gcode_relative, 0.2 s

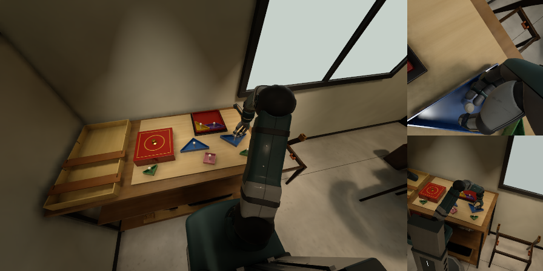R 545 -179 67, -12 59 -80, 15 -78 -60, 24, tips 15 28 125, 24 66 126, 6 66 126. Base. Camera 16 156 731, 64 -14 -75, -22 -98 0

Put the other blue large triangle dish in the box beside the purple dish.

G91 G1 X0.1 Y0.1 Z-3.6 A0.0 B0.0 C0.0 S23.4
